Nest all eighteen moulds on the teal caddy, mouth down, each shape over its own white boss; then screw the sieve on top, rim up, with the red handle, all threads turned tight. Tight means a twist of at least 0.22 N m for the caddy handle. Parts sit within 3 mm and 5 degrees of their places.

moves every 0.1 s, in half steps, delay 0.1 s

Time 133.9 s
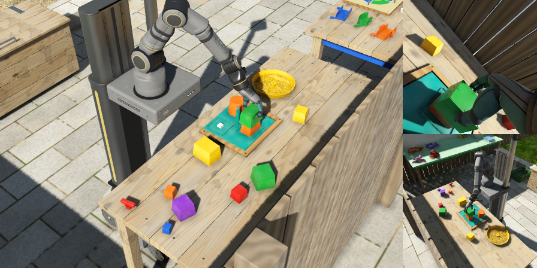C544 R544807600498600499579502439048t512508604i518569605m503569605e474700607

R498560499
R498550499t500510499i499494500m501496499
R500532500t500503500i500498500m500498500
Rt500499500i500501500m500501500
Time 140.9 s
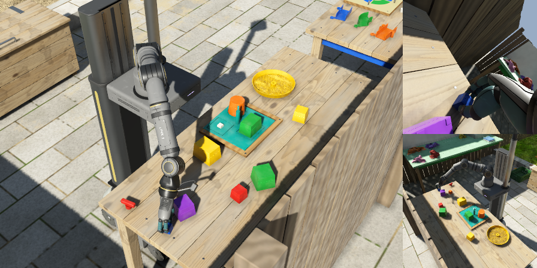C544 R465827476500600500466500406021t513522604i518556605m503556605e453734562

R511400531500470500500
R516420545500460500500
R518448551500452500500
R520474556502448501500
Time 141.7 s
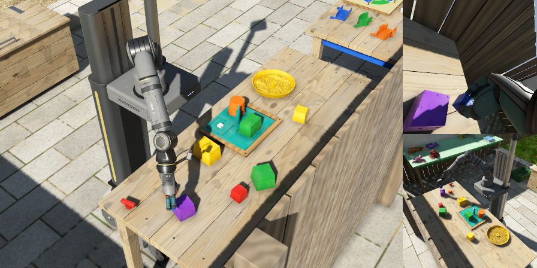C544 R470810489500600500507500400021t513522604i517556605m503556605e445714572

R520496556501446498500
R520496556501446498500
R520496556501448498500
R520496556500448500500
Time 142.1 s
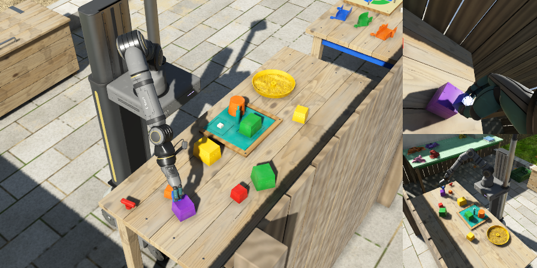C544 R473809498500600500535500406021t513522604i517556605m503556605e436711574

R522494557500448500500
R523494555500446500500
R523494555501446498500
R521494555501446498500
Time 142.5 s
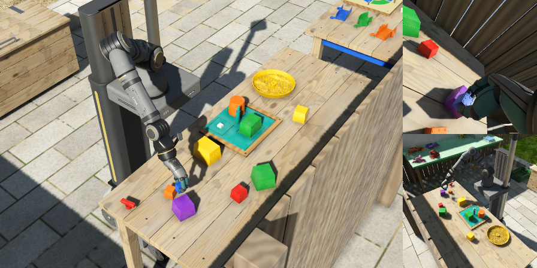C544 R477809507499600500560500420021t513522604i517556605m503556605e422714576

R521492555501446498500
R521492555500446500500
R521492555500446500500e438564504
R522494557500446500500e449562503
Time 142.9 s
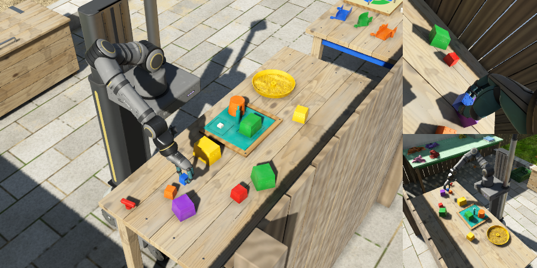C544 R480808516500600500581500441021t513522604i517556605m503556605e408723576

R522494559500448500500e458558502
R525494562501448498500e468550501
R527494567501446498500e477544499
R528494573500446500500e484536499
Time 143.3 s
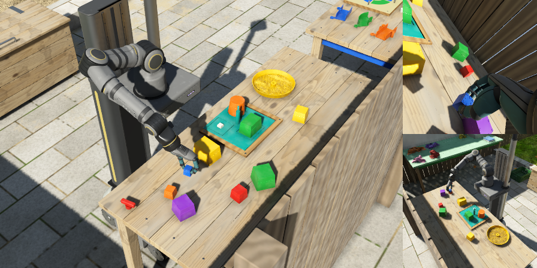C544 R483807525500600500594500467021t513522604i517556605m503556605e401732577

R530494580500446500500
R532494585500448500500
R534494592502448501500
R537494597502448501500
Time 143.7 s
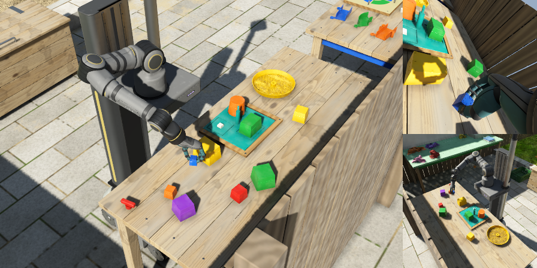C544 R488806537500600500600500496021t513522604i517556605m503556605e399737577

R539494604502446501500
R541492611500446500500e511516485
R543490618500446500500e519510481
R545490625500446500500e526506477
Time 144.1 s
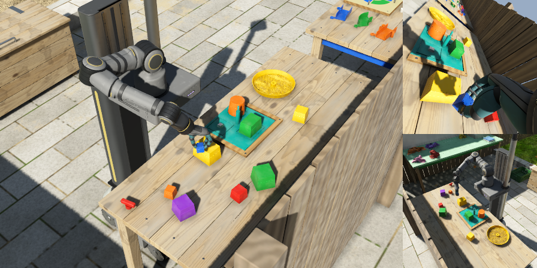C544 R494805553500600500597500525021t513522604i517556605m503556605e400738575

R550490630502448501500e539500470
R550492637502448501500
R551490641502450501500
R552492644501450498500
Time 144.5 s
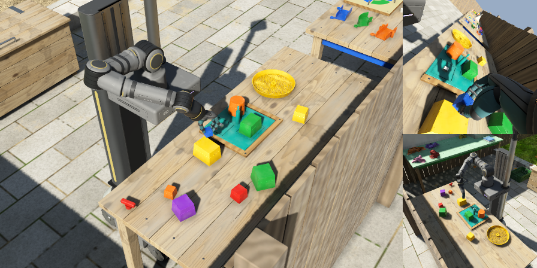C544 R501804574500600500586501551021t513522604i517556605m503556605e405739571

R551498641501452498500
R546528629501458498500t500512497i500492498e596506459
R540560609502466501500
R527584575502476501500
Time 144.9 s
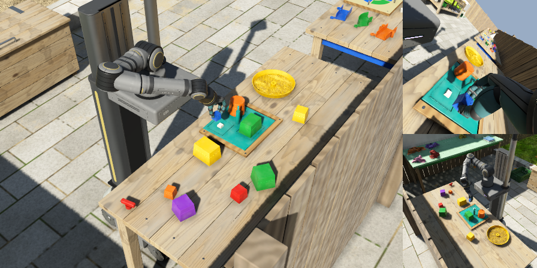C544 R509804596500600499569501572021t513522604i517556605m503556605e418737564

R514590542
R505568518
R500540506
R500518500
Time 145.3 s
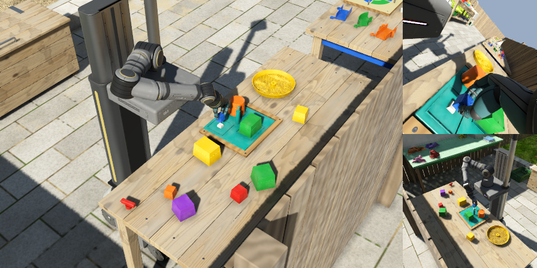C544 R512817606500600500562500579021t512522604i518556605m503556605e430741560

hold
hold
hold
hold
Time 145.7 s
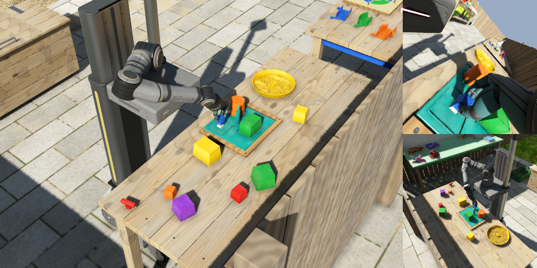C544 R512819606500600500561500579021t512522604i518556605m503556605e431741560

R501506498
R503514499
R503522499
R502526501
R500526500
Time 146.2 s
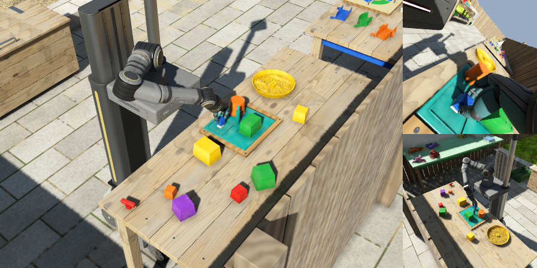C544 R513821606500600500561500579021t512522604i518556605m503556605e432742560

R500526500t500509498i500494499m500496499
Rt500503500i500498500m500499500
Rt500499500i500501500m500501500
R501504498t500499500i500501500m500501500
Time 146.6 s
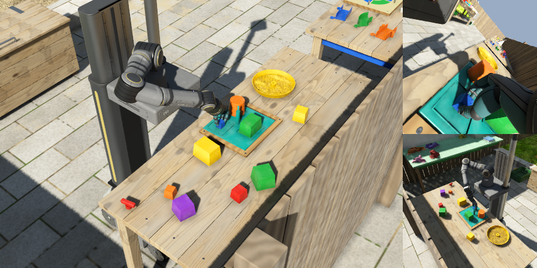C544 R513825606500600500561500579023t512521605i518556606m503556606e433743559

Rt500499500i500502500m500502500
Rt500498500i500503500m500503500
Rt500497500i500503500m500503500
R500500500t500498500
hold
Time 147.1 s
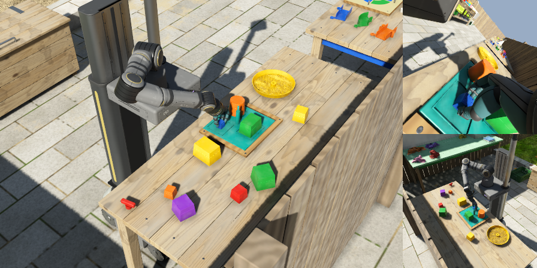C544 R513826605500600500561500579028t512519605i518559606m503559606e433744559

hold
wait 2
R499468496t501498500i500502500m500502500e484494504
R493438487500504500500t501499500i500501500e465480510
R481412465500514500500t500494500i500506500m500506500e433468521
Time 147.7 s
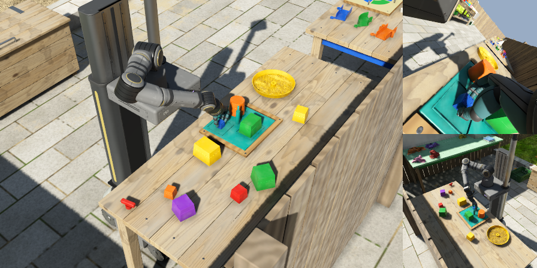C544 R513825606500600500561500579031t512518605i518561606m503561606e433743559

R468406440500524500500t500495500e404464533
R454428412500536500500e392474544
R443454392502544501500e390484552
R437480380501548503500e393492555
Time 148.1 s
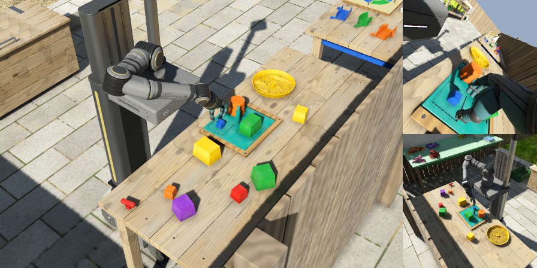C544 R509811598500600500570500572041t512513605i518566606m503566606e420738563

R435494377499550502500e405496557
R434500375500552500500
R434502375500552500500
R434502375500552500500
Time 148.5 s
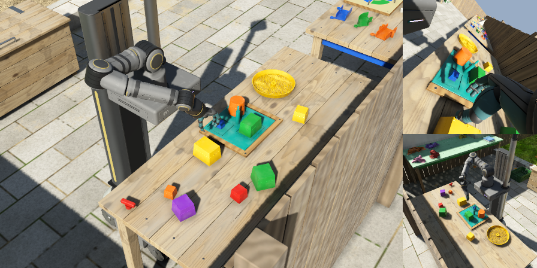C544 R499809579500600500586500551042t513512605i518567606m503567606e404738572

R434504375499552502500
R434504375499552502500e464502535
R434504375499552502500
R434504375498552499500
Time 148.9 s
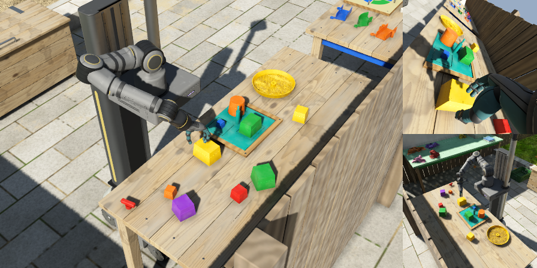C544 R488809559500600501597500524042t513512605i518567606m503567606e396738579

R436502376498552499500
R436504376497550501500
R436504376499550502500e497502501
R434506375499552502500e501506496
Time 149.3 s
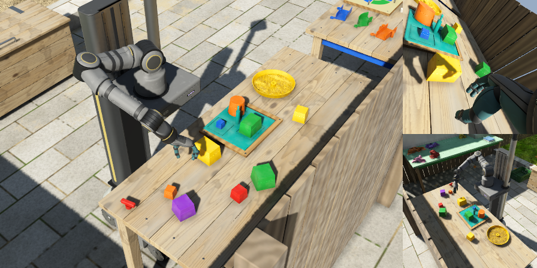C544 R478810539500600501600500496042t513512605i518567606m503567606e393738582

R437510380500550500500
R448530402498540499500
R465548431498528499500
R481548461497516501500
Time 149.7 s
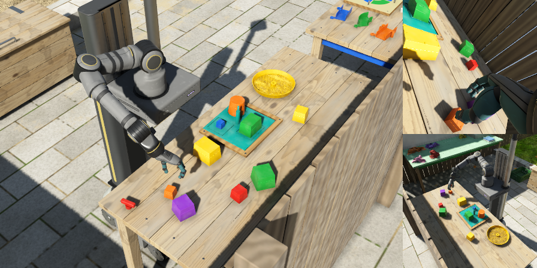C544 R468812520500600501595500470042t513512605i518567606m503567606e393740581

R491532481
R498516493
R501506498500502500500
hold
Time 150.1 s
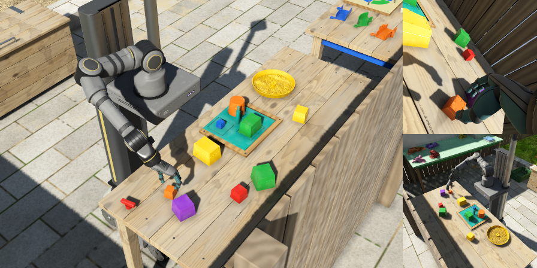C544 R466818515500600500593500463042t513512605i518567606m503567606e395742579

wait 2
R500500500
R500504500
R500510500
R503520499
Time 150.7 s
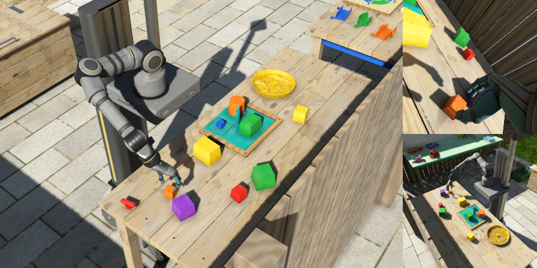C544 R465818515500600500593500463042t513512605i518567606m503567606e395742579

R503532499
R502538501t500507500i500494500m500494500
R502540501i500488500m500488500
R502532501i500494500m500494500
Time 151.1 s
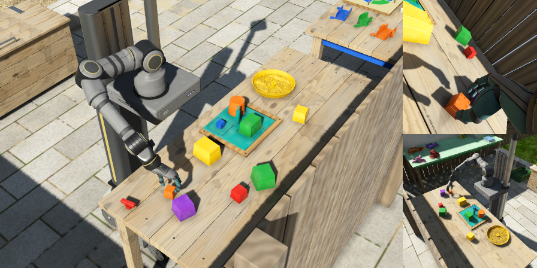C544 R465822515500600500593500463040t513513605i518566606m503566606e395744578

Rt500505499i500494499m500494499
Rt500506499i500497499m500499499
Rt501511498i500493498m500497499
Rt501515497i500491498m500496499
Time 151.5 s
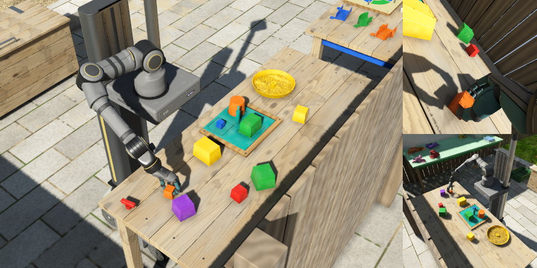C544 R466826515500600500593500463030t512517605i518559606m503559606e395746577

hold
Rt501514497
R501486503t501513497
R505456506500498500500
R512424521500492500500e490464520
R526402546500480500500e487454527
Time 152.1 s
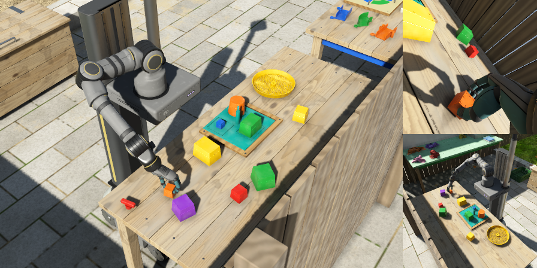C544 R466823516500600500593500463029t513518604i518559606m503559606e395745578

R540406573500468500500e487456529
R553428598500458500500e491468522
R561454615502452501500e490480518
R566472625502450501500e495492509
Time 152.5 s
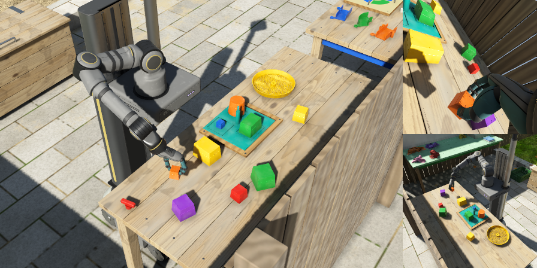C544 R472809527500600500598500479029t513518604i518559606m503559606e393738582

R567482628502448501500
R567486628500448500500
R567488628500446500500
R567488628500446500500
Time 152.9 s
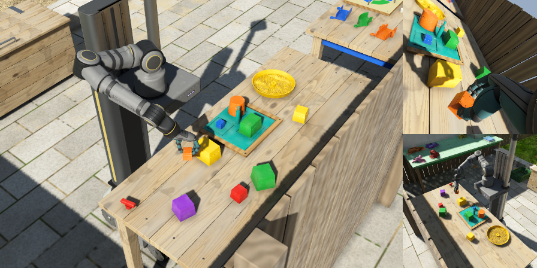C544 R482806548500600500600500507029t513518604i518559606m503559606e393736583

R567488628502446501500e528500469
R567488628502446501500e533506462
R567488628502448501500e545504455
R567488628503448499500
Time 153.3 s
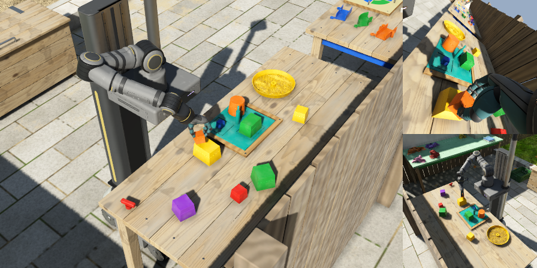C544 R493804568499600500593501536029t513518604i518559606m503559606e397735579

R566488627501448498500
R566488627501448498500
R566496627500448500500
R564512624502448501500
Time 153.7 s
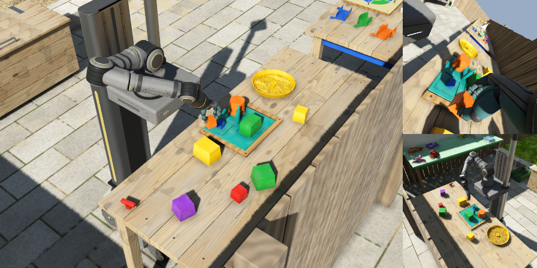C544 R504802588500600499579500561029t513518604i518559606m503559606e407735571

R556536605502456501500
R540560575503468499500e591524461
R522564544501482498500e562526475
R511550520
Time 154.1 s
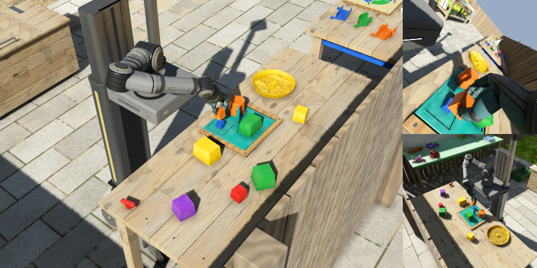C544 R512808604500600500563500577029t513518604i518559606m503559606e425735563

R504528508
hold
hold
hold
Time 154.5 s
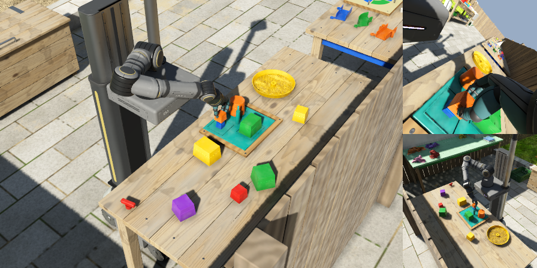C544 R513813606500600500562500579029t513518604i518559606m503559606e429738561

hold
R500508500
R499520502503498499500
R499536502
R500550500
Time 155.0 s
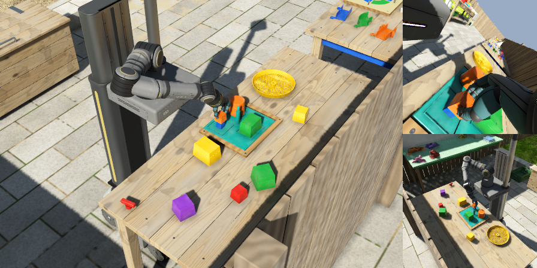C544 R513815606501600501561499579029t513518604i518559606m503559606e430739561

R500550500
R501544498t502510498i499493498m501496498
R500528500t501503500i500498500m500499500
Rt500499500i500501500m500501500
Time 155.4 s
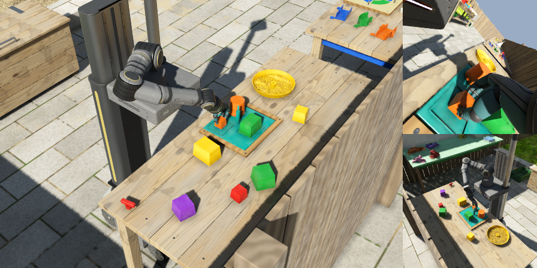C544 R513823606501600501561499579029t513517604i518559605m503559605e432742559

R500506500t499499500i500501500m500502500
Rt499499500i500502500m500502500
Rt500498500i500503500m500503500
Rt500497500i500504500m500504500
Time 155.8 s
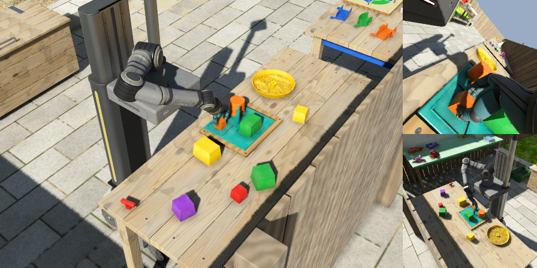C544 R513824606501600501561499579033t512515605i518561606m503561606e433742559

Ri500504500m500504500
Rt500499500i500502500m500502500
hold
Rt500501500
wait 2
R499468491t500498500i500502500m500502500
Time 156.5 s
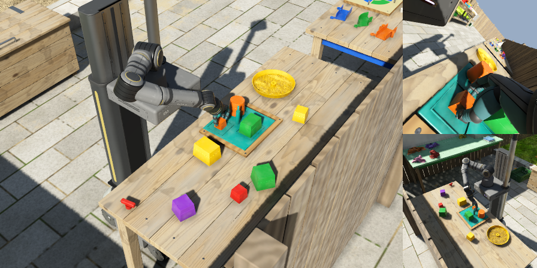C544 R513824606501600501561499579039t512514605i518565606m503565606e433743559

R494438479500502500500
R482422449499504502500t500492500i500507500m500507500e436486516
R470426415499506502500t500488500i500512500m500512500e416498522
R458446385499510502500t500487500i499513500m500513500
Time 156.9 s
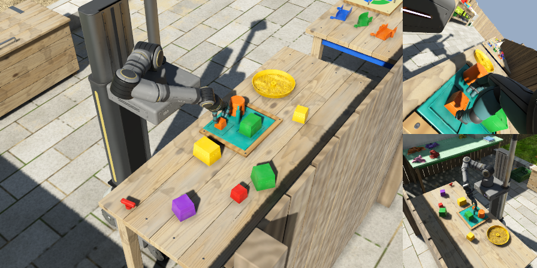C544 R512817603501600501562499579044t512511605i518568606m503568606e428740561

R453466366500510500500
R449480359500510500500m500504499
R451488359499510502500
R455498375499510502500e464520514
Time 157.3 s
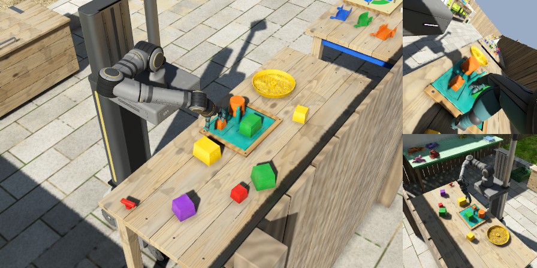C544 R505810584501600501566499575069t512499605i517580606m503580606e415742565

R464508399497508501500e481520507
R476514434
R488512465
R496508486
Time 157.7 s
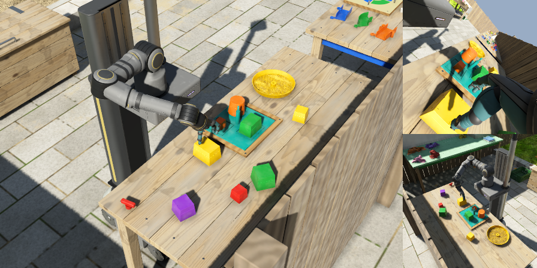C544 R499810566500600500569500572070t512498605i517580606m503580605e410745566

hold
hold
hold
R502508501
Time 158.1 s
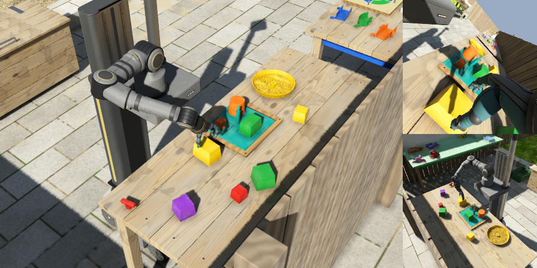C544 R498811565500600500569500572070t512498605i517580606m503580605e410746566

R502516501
R502530501
R502540501500502500500t500502500i500499499m500497500
R500544500t500508500i500494499m500491500
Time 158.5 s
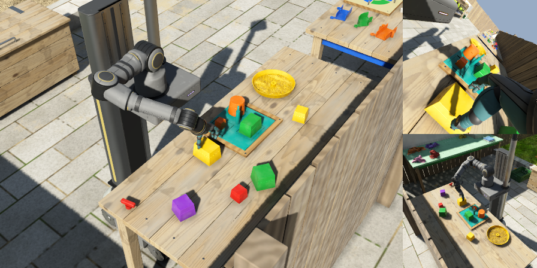C544 R498814565500600500569500572069t512498605i517580606m503580605e410747566

R500542500t500511500i500490500m500489500
R500528500t500503500i500499500m500499500
Rt500506500i500497500m500499500
Rt501511500i500495500m500498500
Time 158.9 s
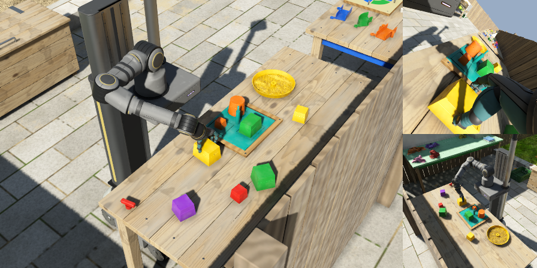C544 R498820565500600500570500572059t512504605i517575605m503575605e411749565

Rt501512500i500493500m500496500
Rt501513499i500492500m500493499
Ri500491500
R502498501
R502470501t500513500
R507436504500504500500e491474508
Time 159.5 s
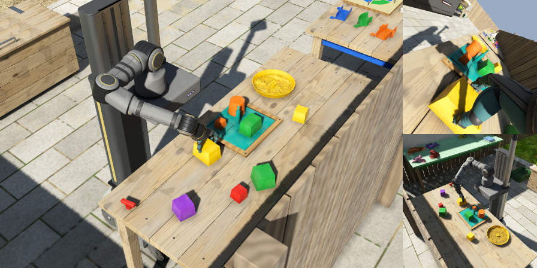C544 R498820565500600500570500572056t513505604i517574605m503574605e411749565

R517406512500516500500e488456513
R531394522500528500500
R542410534502538501500
R552434541502546501500
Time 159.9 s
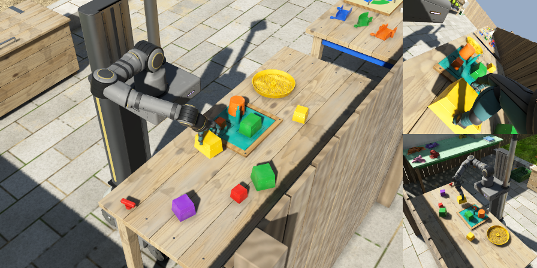C544 R501808566500600499575500567056t513505605i517574605m503574605e410743567

R555458544502550501500
R557472545501552498500
R557478545501552498500
R557480545501552498500
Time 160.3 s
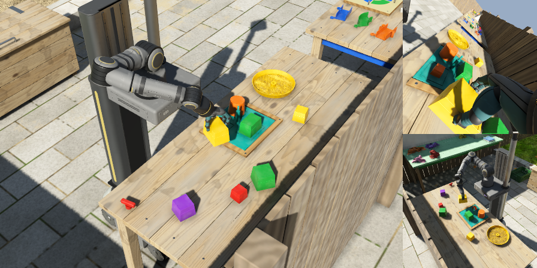C544 R509800573499600500589501545056t513505605i517574605m503574605e413731569

R557480545501552498500
R557480545501552498500
R557480545501552498500
R557480545502552501500
